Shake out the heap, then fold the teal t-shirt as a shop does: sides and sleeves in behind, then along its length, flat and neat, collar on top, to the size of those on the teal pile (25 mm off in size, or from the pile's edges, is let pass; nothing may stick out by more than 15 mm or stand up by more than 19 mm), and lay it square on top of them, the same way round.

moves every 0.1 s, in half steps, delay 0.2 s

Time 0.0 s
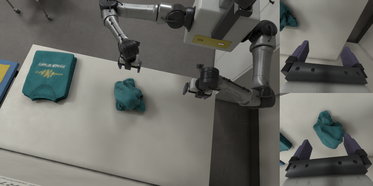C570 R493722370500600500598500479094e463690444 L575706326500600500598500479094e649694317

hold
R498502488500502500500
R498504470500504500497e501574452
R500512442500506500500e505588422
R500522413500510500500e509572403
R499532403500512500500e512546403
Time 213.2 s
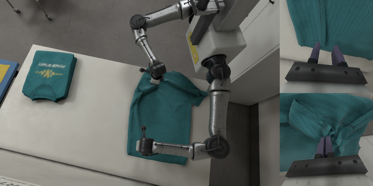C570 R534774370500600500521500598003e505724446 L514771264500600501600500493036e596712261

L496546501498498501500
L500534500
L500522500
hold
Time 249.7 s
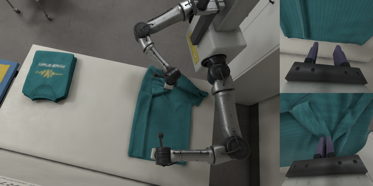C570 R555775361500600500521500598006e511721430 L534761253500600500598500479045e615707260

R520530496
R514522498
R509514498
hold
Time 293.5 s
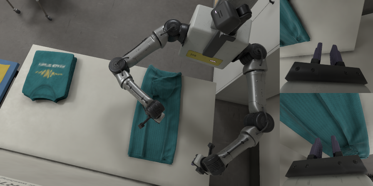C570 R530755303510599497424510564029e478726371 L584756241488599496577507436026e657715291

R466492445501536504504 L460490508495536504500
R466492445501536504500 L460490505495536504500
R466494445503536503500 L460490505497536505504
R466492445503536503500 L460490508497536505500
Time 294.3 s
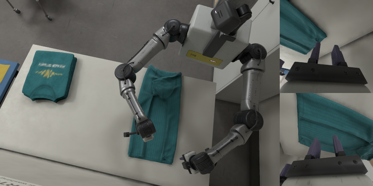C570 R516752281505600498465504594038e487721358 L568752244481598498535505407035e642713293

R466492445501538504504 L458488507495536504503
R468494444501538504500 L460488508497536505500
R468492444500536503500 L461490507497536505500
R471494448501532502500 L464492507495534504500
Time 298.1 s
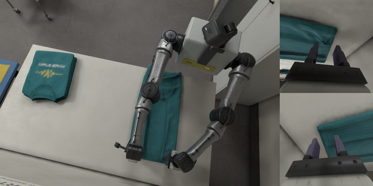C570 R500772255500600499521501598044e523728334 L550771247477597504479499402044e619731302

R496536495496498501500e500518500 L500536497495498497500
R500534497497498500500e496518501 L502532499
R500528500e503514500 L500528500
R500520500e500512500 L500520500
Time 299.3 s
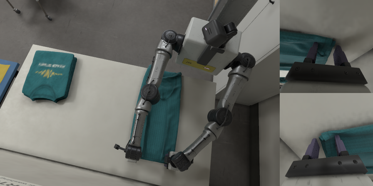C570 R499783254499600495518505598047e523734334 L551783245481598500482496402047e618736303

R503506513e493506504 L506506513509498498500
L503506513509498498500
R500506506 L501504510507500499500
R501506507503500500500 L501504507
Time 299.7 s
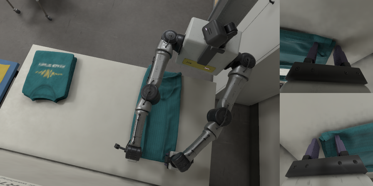C570 R499784256500600500518500598046e523734334 L552783246482598505482501402047e617736303

hold
hold
hold
hold
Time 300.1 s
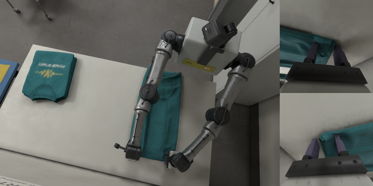C570 R499784257500600501518499598047e522735335 L552783248482598508482505402047e616736304

R503506503500502500485 L502502506500500500485
R502506506500502500471 L502502509500500500471
R502506509 L502504509
R502506512500500500460 L502504509501500502460
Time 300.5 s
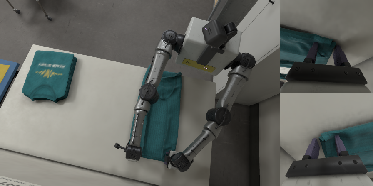C570 R499784257500600501518499598047e521735335 L552783248482598508482505402047e617737303

R502506509499500498490 L502502509501500502460
R502506509499500498490 L504502507500500500490
R502506506500500500491 L503504503500500500490
R501506504500500500495 L501504502500500500490
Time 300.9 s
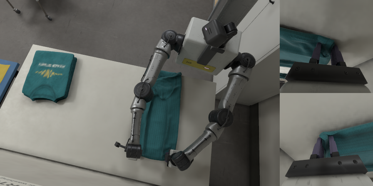C570 R500784258500600501518499598014e514738338 L552783250482598508482505402026e621738302

R501506502500500500494 L501504502500500500493
R500506503500500500495 L501504502500500500494
L500504503500500500492
hold
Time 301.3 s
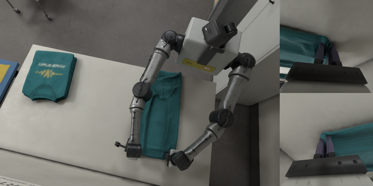C570 R500784259500600501518499598006e512738339 L552783250482598508482505402012e622738301

L501504502500500500495
hold
hold
R501494504497500500500 L503492503496500501500
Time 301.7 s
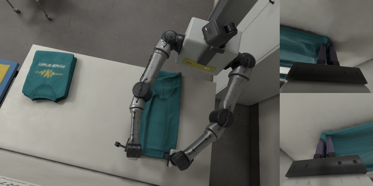C570 R500784259500600501518499598006e512738339 L552783250482598508482505402007e621738301

R501478507493502501500 L502478506491500502500
R502456512484502503500 L503456510484502503500
R503438516478502505500e422492551 L505438515478502505500
R501432523477502504500e425486551 L506432519477502507500
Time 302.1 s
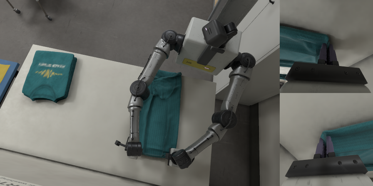C570 R500781260499600497519503598006e508739341 L553780251481598504482501402005e625738299

R505432527479502503500e437486549 L505434525480502504500
R507434536480500504500e442490549 L505436530480500504500
R507438539480500504500e447486548 L506438535480500504500
R505440543481500503500e452490549 L507440539481500503500e536462493
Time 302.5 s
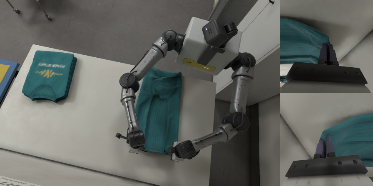C570 R501766265495598480519520596006e493737352 L554765255478597488481484403005e637732294

R506440544481500503500e457490548 L508440540481500503500
R508444546483500504500 L509442542483500504500
R509448548483500504500 L509446545483502504500
R509448550481500503500 L509448548483502504500
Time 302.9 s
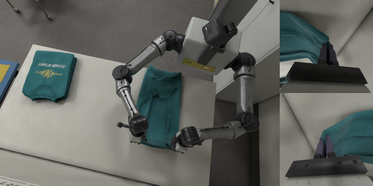C570 R502754274492594466518534592006e482735362 L555752264475593474482469407005e645725293

R510450552481498503490 L507450549483500504500
R510456549484498503500 L506456547484500503500
R508466543487500503500 L508464540486500502500
R505476530491500502500 L506474529490500501500
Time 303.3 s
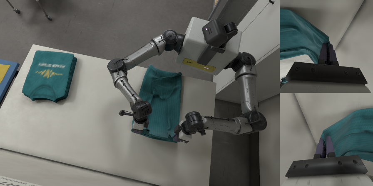C570 R505743285490588454517547587006e475733372 L557742274472588462483456412005e650719292

R503484519493500501500 L504484517493500501500
L501494507
R501498502
hold
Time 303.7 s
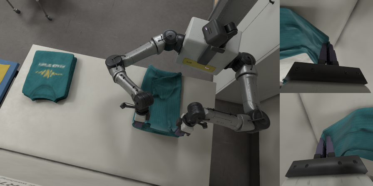C570 R506738291489585448516553583005e471732378 L558737280471585456483450415005e651715292

hold
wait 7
L500498500
hold
B498500500
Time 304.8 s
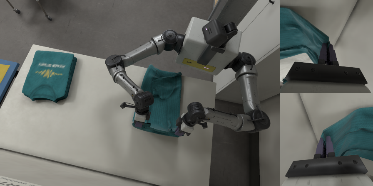C570 R506738291489585448516553583005e471732378 L558737280471585456483450415005e651715292

B492499500
B481498500
R500502506 B469496500
B459495500
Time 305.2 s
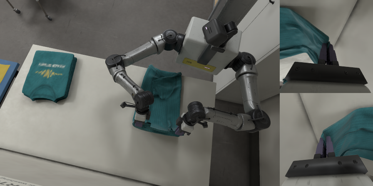C570 R506738291489585448516553583005e471732379 L559736280471585456483450415005e652715294

B450494500
B443493500
B437492500
B434492500
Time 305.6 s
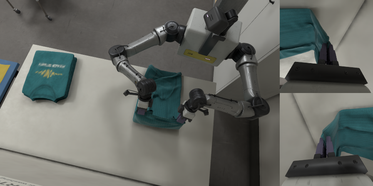C570 R510738311489585448516553583005e475732395 L563736300471585456483450415005e655715310

B433492500
B434492500
B437492500
B441493500
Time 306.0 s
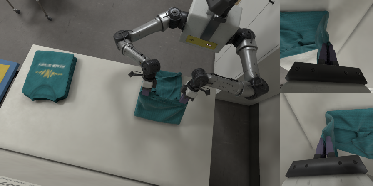C570 R516738339489585448516553583005e481732423 L569737328471585456483450415005e661715337

B448494500
B456495500
B466496500
B477497500
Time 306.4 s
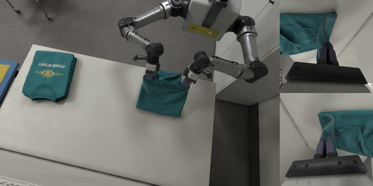C570 R522739363489585449516553583005e486732448 L574737352471585456483450415005e667715362

B488498500
hold
hold
hold
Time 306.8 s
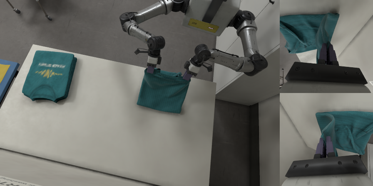C570 R523739372489585448516553583005e489732459 L576737361471585456483450415005e669715373

hold
hold
hold
hold
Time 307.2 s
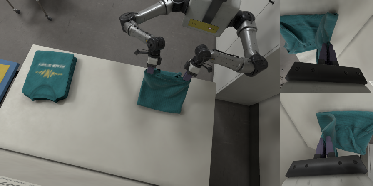C570 R523738371489585448516553583005e489732458 L576737360471585456483450415005e669715373

hold
hold
hold
B493500500
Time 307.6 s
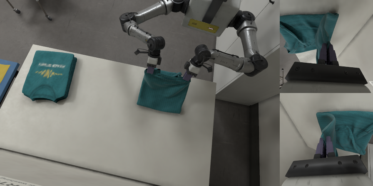C570 R523738371489585448516553583005e489732458 L576737360471585456483450415005e669715373

B479498500
B465495500
B459495500
B465496500
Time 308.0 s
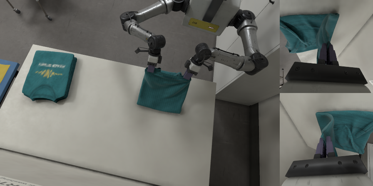C570 R524738375489585448516553583005e490732462 L577736363471585456483450415005e670715376

B480497500
hold
hold
hold
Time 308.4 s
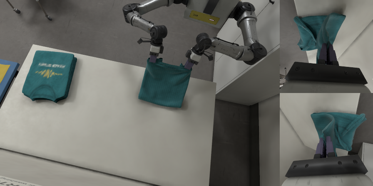C570 R528739390489585449516553583005e492732476 L580737379471585456483450415005e673715390

hold
hold
hold
hold
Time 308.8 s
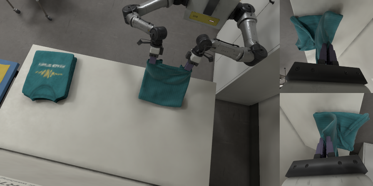C570 R527738388489585449516553583005e492732475 L580737377471585456483450415005e673715389

hold
hold
hold
hold
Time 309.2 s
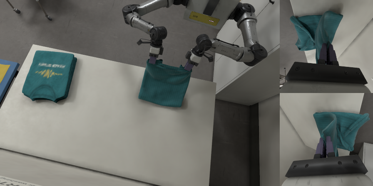C570 R527738388489585448516553583005e492732475 L580736377471585456483450415005e673715390

hold
R500498497 L500498497
R497490490496500501500 L497490487496500501500
R492476475491500502500 L494478474491500502500
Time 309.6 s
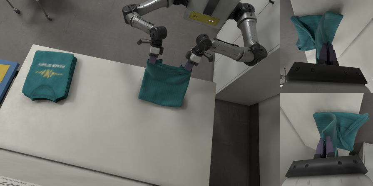C570 R527738388489585448516553583005e492732475 L580736377471585456483450415005e673715390

R487458454484500503500 L485462452483500504500
R483446433478500505500 L481450432475500505500
R480446425475500505500 L479450423473500505500
R479452423475500505500 L481456422473500505500
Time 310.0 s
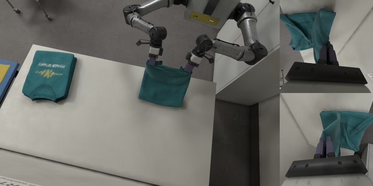C570 R525732381488580442515559579005e494730473 L578731369469580449484443420004e672713390

R481462422478500505500 L481466422475500505500
R481472422481500506500 L481474419478500505500
R481478419483502504500 L480478418483500504500e477494507
R481480416484502503500 L480482415485500505500e470496508
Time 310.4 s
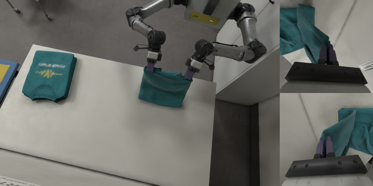C570 R521723364485570430513571569005e499728465 L573722353467569436486429431004e668710391

R480484412484500503500 L480484415485500505500e465500509
R480486415485500505500 L480488415485500505500
R482490421487500503500 L482490421487500503500
R484494432488500502500 L484494432488500502500
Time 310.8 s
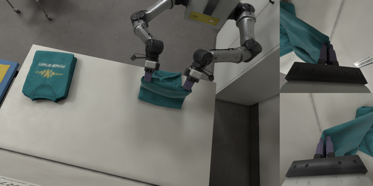C570 R517719346483562423512579561005e507726455 L569718335465561429488422439004e662709393

R488496449491500502500 L490498451
R492498470 L492500470496500501500
R497500487 L497500487496500501500
L499500496
